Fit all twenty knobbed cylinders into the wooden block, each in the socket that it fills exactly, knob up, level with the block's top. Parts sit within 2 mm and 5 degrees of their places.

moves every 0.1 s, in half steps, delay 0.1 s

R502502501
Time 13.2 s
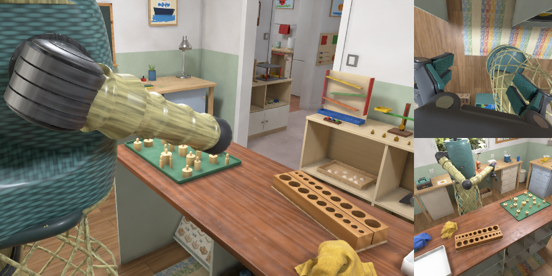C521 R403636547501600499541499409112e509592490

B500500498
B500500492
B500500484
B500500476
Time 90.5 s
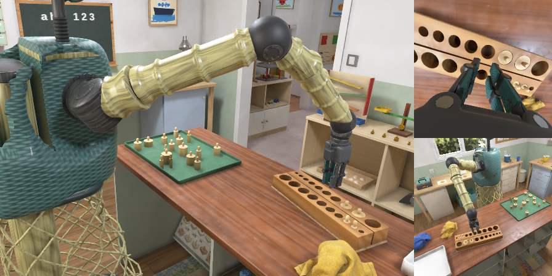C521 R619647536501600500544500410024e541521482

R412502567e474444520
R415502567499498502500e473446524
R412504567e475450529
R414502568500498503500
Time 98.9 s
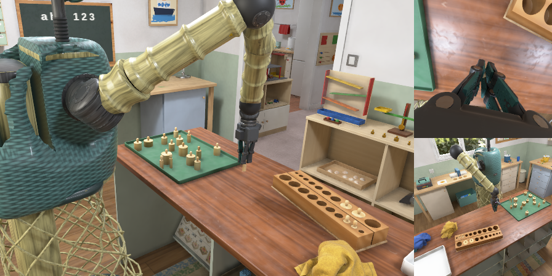C521 R548645567500600500551500414005e532502488

R577502430e493508414
R577502430500502500500e491510416
R579504431e490512417
R579504431498502499500e488514423
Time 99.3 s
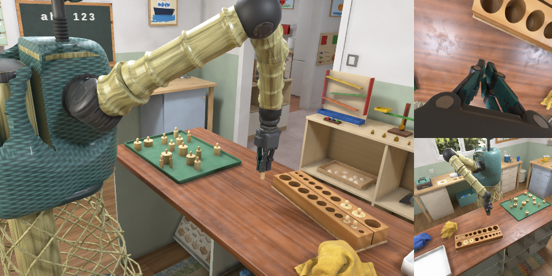C521 R565645551499600501549501413005e533507471

R579502431e486516424
R577502430498502499500e485516429
R577502430498504499500e485516432
R577504430e487520436
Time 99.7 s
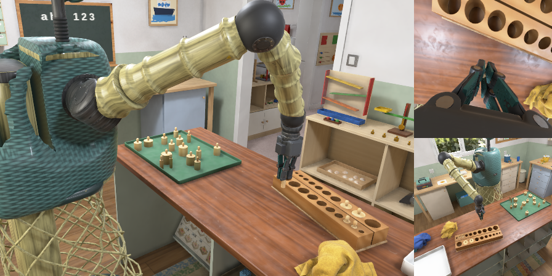C521 R582645534500600500547500412005e532514457

R579502431498502499500e488520441
R579502431e486520446
R579502431498502499500e488522450
R579504428e488524453
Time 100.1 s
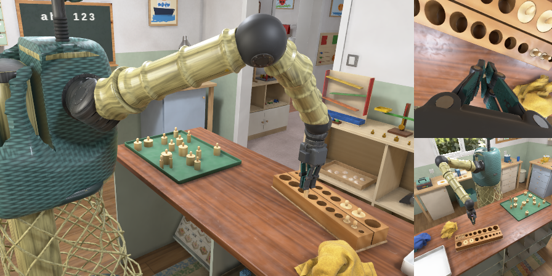C521 R597645520500600500546500411005e532519450

R579504428500502500500e490524457
R579504428e492524464
R579502431498502499500e494522468
R578502432498504499500e495524472
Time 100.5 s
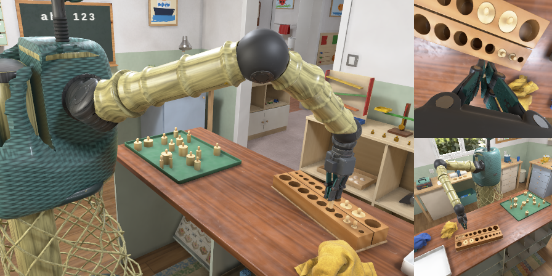C521 R616645501499600500545501411005e533528444

R574502437e497524476
R567506442
R551514457
R534526474497502497500
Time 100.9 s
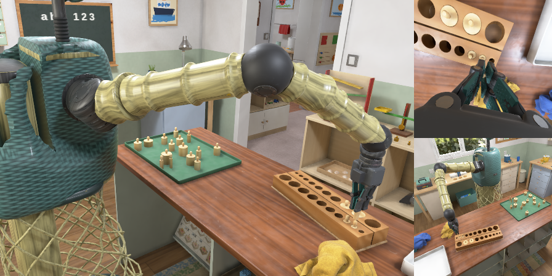C521 R630647487499600501544501410005e535535444

R518532489
R504526501
R496516507
R496504510
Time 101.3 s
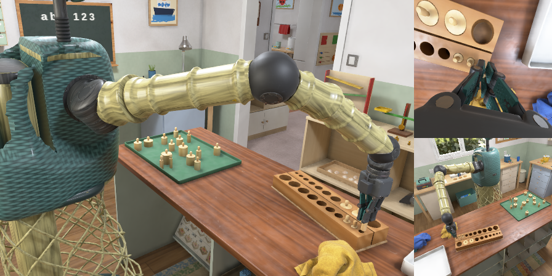C521 R633653485500600500543500410005e537536446

R496498510500500500500
hold
hold
R498498506
